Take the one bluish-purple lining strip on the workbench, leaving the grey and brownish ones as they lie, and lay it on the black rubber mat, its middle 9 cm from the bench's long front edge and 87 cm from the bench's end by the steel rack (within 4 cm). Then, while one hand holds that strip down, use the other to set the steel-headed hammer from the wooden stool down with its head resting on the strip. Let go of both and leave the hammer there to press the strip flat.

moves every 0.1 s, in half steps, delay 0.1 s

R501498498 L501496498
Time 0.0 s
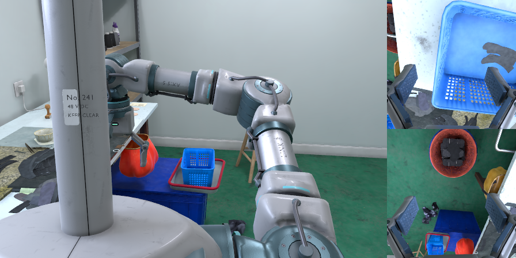C520 R463594428500600499400500497096e542552412 L350605412500600500400500496096e338573336

B500497499
B502490498
R506496498 B504479496
B505469493
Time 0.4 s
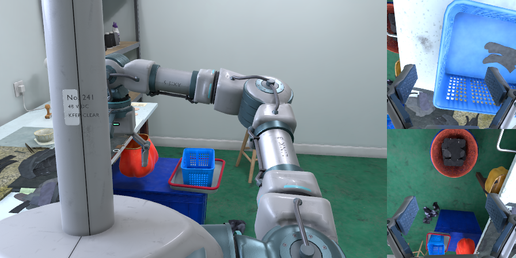C520 R465594429501600499400501498096e544553412 L352606413500600500400500496096e340573337

L516490500 B506459491
B508451489
B509445488
R506498498 B510440487
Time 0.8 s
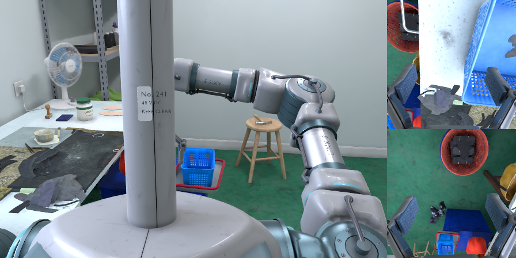C520 R489594433500600499400500500096e565553413 L375605420500600500400500499096e357572344

B511437485
B511435485
B510435485
B510435485
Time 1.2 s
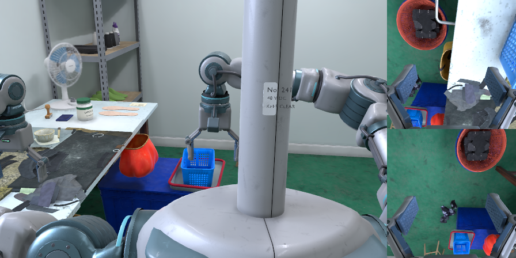C520 R522594438500600499400500505096e595553415 L407605430500600500400500504096e386573355

B510438486
B510443487
B508449488
B507457490
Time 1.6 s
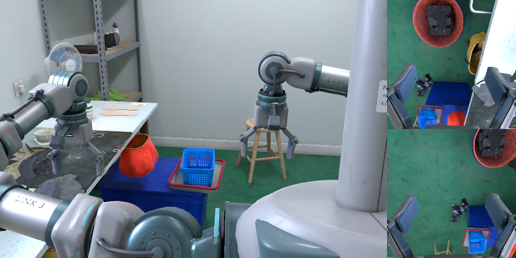C520 R554594441500600499400500509096e625553415 L439605438499600500400499508096e414573364

B506466492
B505475494
B502485496
B501494499
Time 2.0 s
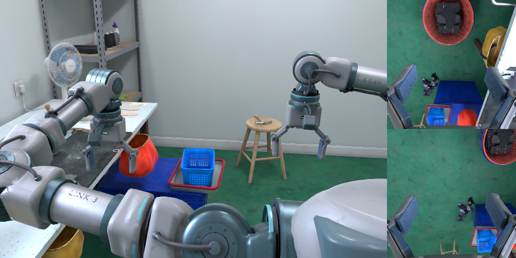C520 R570594442499600499401500511096e642552415 L455605442499600500401499510096e431574368

B503499500
B506499501
B510497501
B515495501
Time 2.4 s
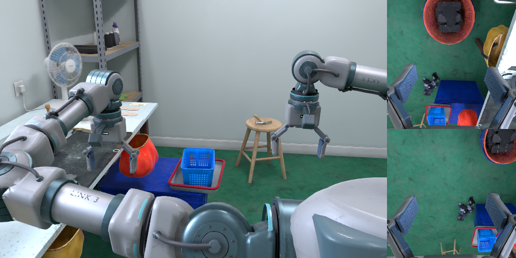C520 R569594444500600499401500511096e644552416 L455606443500600500400500510096e433574370

B519494502
B523493502
B527492502
B530492502
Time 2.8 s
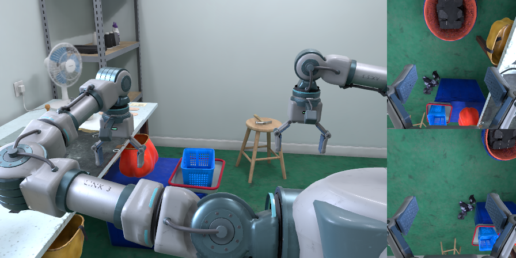C520 R573594452500600499401500511096e648553424 L459605452500600500400500509096e436573377

B534491503
B538490503
B541489503
B544488503
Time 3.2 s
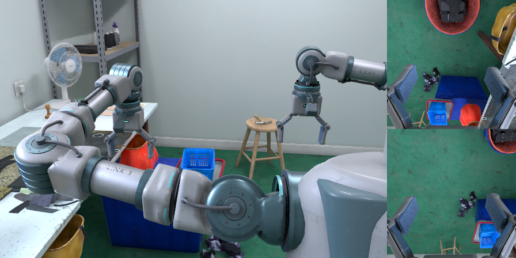C520 R578594467500600499400500510096e653553439 L463605466500600500400500509096e441573390

B548487504
B551486504
B553485504
B556484504
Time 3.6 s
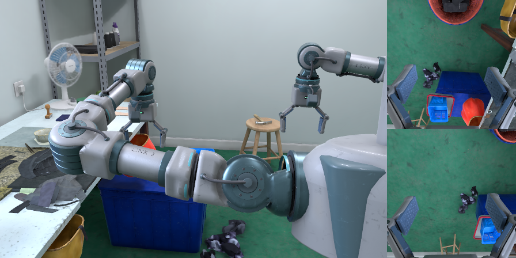C520 R585594488500600499400500509096e660553460 L470605485500600500400500508096e448573409

B559483504
B561483505
B563483505
B565482505
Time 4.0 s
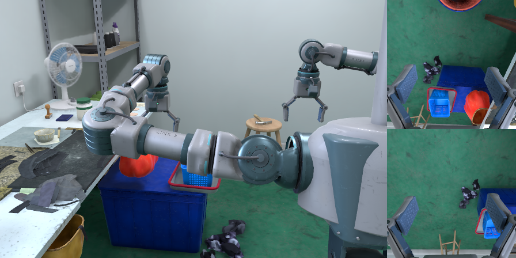C520 R593594513500600499400500507096e668553485 L478605509500600500400500506096e457573431

B567481505
B568481505
B570480505
B571480505
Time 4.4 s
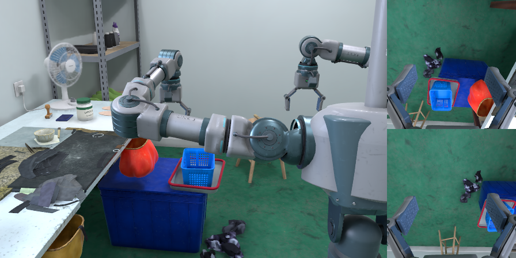C520 R601594542500600499400500506096e676553515 L486605536500600500400500505096e467573458

B572480506
B572480506
B572480505
B573480505
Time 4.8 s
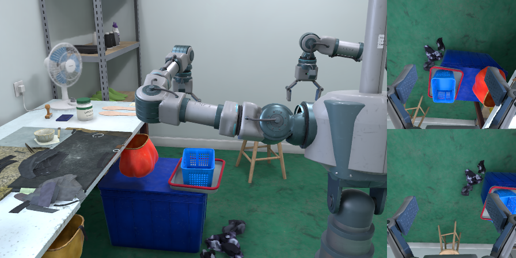C520 R609594573500600499400500504096e685552547 L495605565500600500400500503096e476573486

B573480506
B572480506
B571480505
B571480505
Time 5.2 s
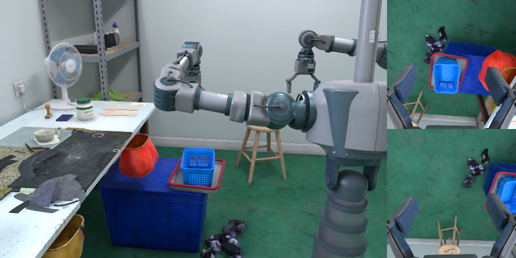C520 R617594604500600499400500503096e693552580 L503605594500600500400500501096e486573515

B570480505
B569481505
B568481505
B566482505
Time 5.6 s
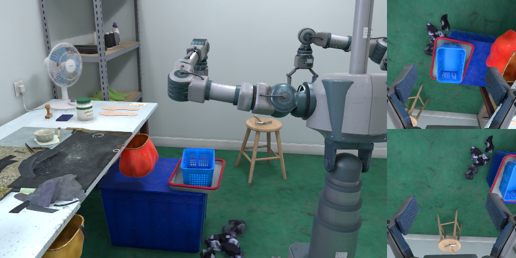C520 R625594634500600499400500501096e701552611 L511605622500600500400500500096e495573544

B564482505
B561483505
B559484505
B557484504
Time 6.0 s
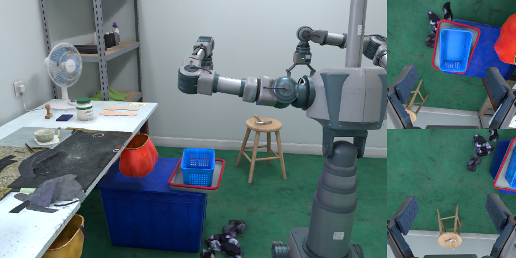C520 R631594662500600499400500499096e707552640 L517605648500600500400500498096e502573570

B554485504
B551486504
B549486503
B546487503
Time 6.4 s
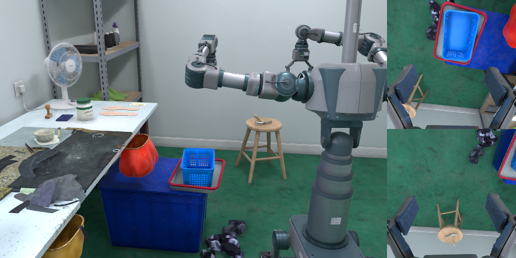C520 R635594685500600499400500498096e712552665 L522605670500600500400500497096e508573592

B542488504
B538489503
B535490502
B531492502
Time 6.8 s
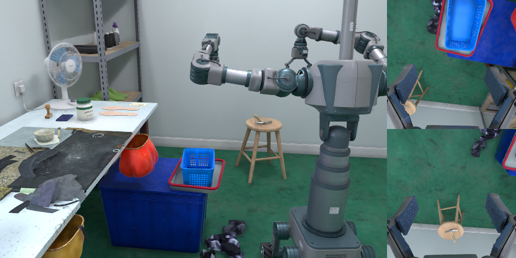C520 R639594703500600499400500497096e717552684 L525605687500600500400500496096e513573609

B528492502
B524493502
B520494502
B516496501
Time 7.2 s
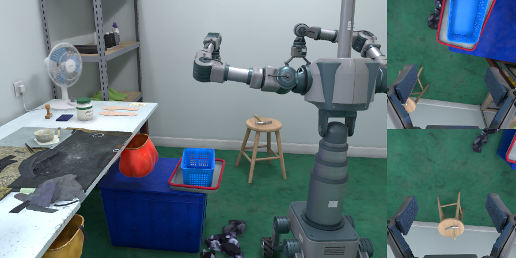C520 R641594715500600499400500497096e719552697 L528605698500600500400500495096e516573621

B512497501
B507498501
B503499500
B503499501
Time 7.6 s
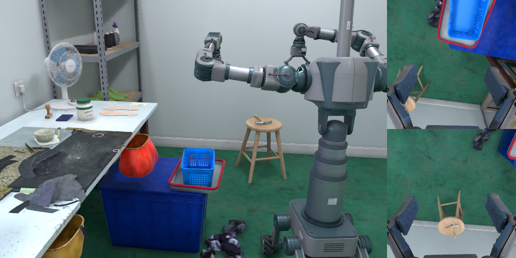C520 R642594719500600499400500496096e720552703 L528605702500600500400500495096e517573626

B506496505
B511492510
B516488514
B522485518
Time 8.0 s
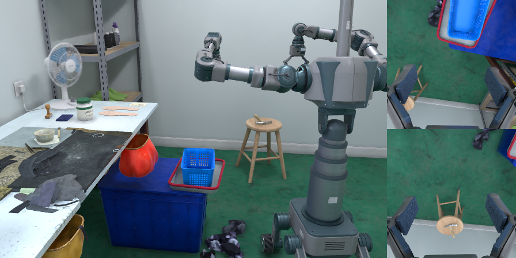C520 R641594722500600499400500494096e720552707 L528606703500600500400500493096e518573627

B527482522
B532479526
B536476530
B541474534
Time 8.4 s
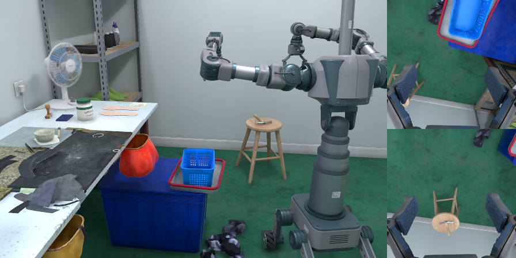C520 R641594734500600499401500487096e721553722 L530605706500600500401500486096e525573629

B545472537
B549469539
B552467542
B555465544
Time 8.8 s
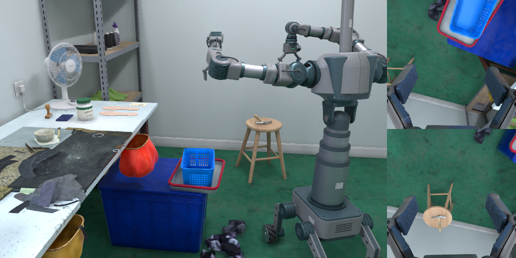C520 R638594751500600499403500476096e719553748 L531605711500600500403500475096e534573634

B557464546
B559463548
B560462549
B561462550
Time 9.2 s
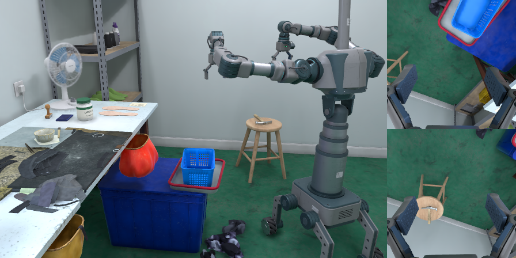C520 R633594773500600499407500462096e713553781 L532605718500600500408500461096e545573642

B562462550
B562461550
B561461549
B560462548
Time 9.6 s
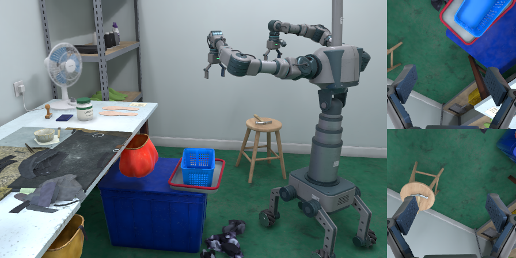C520 R622594795501600499414500449096e700552815 L531605726500600500415500448096e557573652

B559464547
B556465546
B554466544
B551468541
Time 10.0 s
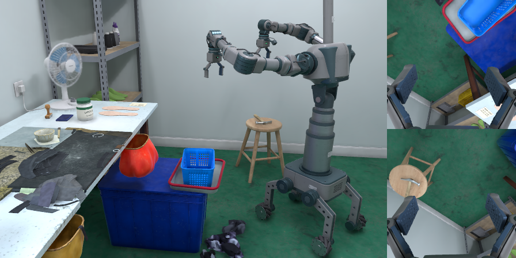C520 R610594814501600499422500437096e684552845 L530605732500600500423500436096e565574663

B547470538
B543472535
B539475532
B535477529
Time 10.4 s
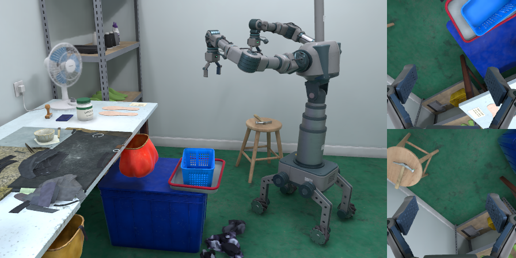C520 R599594828501600500430500429096e668552868 L528605738500600500431500428096e572574673

B530480525
B525484521
B520487516
B515490512
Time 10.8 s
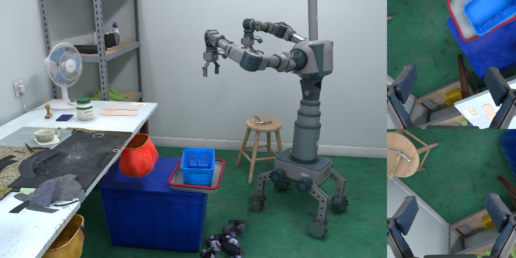C520 R590594836501600499435500424096e655552881 L527605741500600500436500423096e575574680

B509494508
hold
hold
hold
